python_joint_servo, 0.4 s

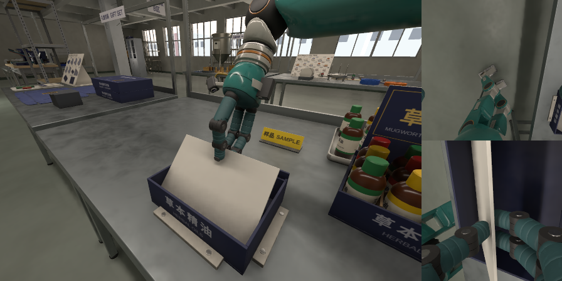R joints 85 27 -69 64 112 -90 85, 447 12 103, -43 27 -86, 72 -47 -51, 0, tips 0 -9 145, 12 6 147, -12 6 146. L joints 38 124 -13 99 -55 104 -23, 293 480 389, 0 0 -100, 83 -56 0, 126, tips 0 75 145, 12 -74 147, -12 -74 147. Torso joints 484. Base. Head 6 27. Camera 199 9 250, 89 9 -45, 10 -100 0
right.servo_j([1.486, 0.472, -1.212, 1.109, 1.947, -1.575, 1.478])
right.gripper.move(0.000)
right.move_thumb(0.000, -0.009, 0.145)
right.move_index(0.012, 0.006, 0.147)
right.move_middle(-0.012, 0.006, 0.146)
left.servo_j([0.665, 2.163, -0.224, 1.723, -0.959, 1.807, -0.394])
left.gripper.move(0.126)
left.move_thumb(0.000, 0.075, 0.145)
left.move_index(0.012, -0.074, 0.147)
left.move_middle(-0.012, -0.074, 0.147)
torso.move(0.484)
base.move(0.000, 0.000, 0.000)
head.move(0.099, 0.469)

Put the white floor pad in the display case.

right.servo_j([1.460, 0.426, -1.209, 0.966, 1.953, -1.603, 1.370])
right.move_thumb(0.000, -0.002, 0.141)
right.move_index(0.012, 0.001, 0.144)
right.move_middle(-0.012, 0.001, 0.144)
left.servo_j([0.669, 2.165, -0.230, 1.724, -0.957, 1.806, -0.396])
